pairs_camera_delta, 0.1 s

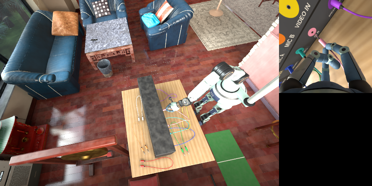R 276 164 1265, -56 36 75, 80 0 60, 14, tips 0 28 99, 7 4 146, -7 4 146. Base. Camera 1254, -9 -51 -86

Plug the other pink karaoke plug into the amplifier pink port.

position x=-9 y=+2 z=+0 rotation rx=+0.0 ry=-0.3 rz=-0.4 grip=+4 thumb thumb_x=+0 thumb_y=+0 thumb_z=+0 index index_x=-18 index_y=-2 index_z=-10 middle middle_x=+18 middle_y=-1 middle_z=-10 | base forward=+0 left=+0 turn_left=+0.0
